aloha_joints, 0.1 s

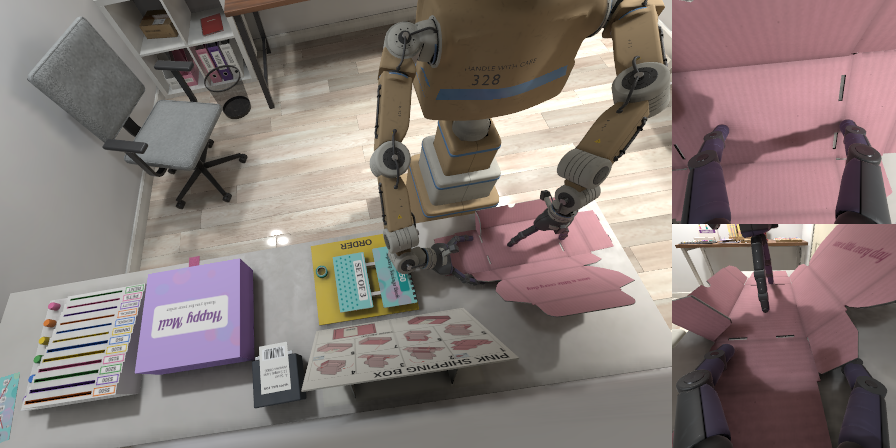R joints 66 22 -98 29 -31 67 125, 499 -149 816, 4 92 -40, 100 -6 -5, 116, tips 0 -67 146, 0 66 146. L joints 92 -16 -124 47 -62 19 66, 471 44 816, 7 0 -100, 3 100 0, 126, tips 0 74 146, 0 -74 147. Torso joints 483. Base. Camera 789 -487 1767, -45 -5 -89, 13 98 -12
[1.614, -0.272, -2.165, 0.818, -1.085, 0.339, 1.159, 1.00, 0.000, 0.074, 0.146, 0.000, -0.074, 0.147, 1.146, 0.377, -1.717, 0.501, -0.540, 1.164, 2.185, 0.92, 0.000, -0.067, 0.146, 0.000, 0.066, 0.146, 0.483, 0.000, 0.000, 0.000]

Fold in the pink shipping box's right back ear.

[1.601, -0.273, -2.170, 0.812, -1.076, 0.337, 1.156, 0.93, 0.000, 0.073, 0.146, 0.000, -0.071, 0.148, 1.177, 0.472, -1.657, 0.703, -0.648, 1.042, 2.107, 0.92, 0.000, -0.066, 0.146, 0.000, 0.066, 0.146, 0.482, 0.000, 0.000, 0.000]
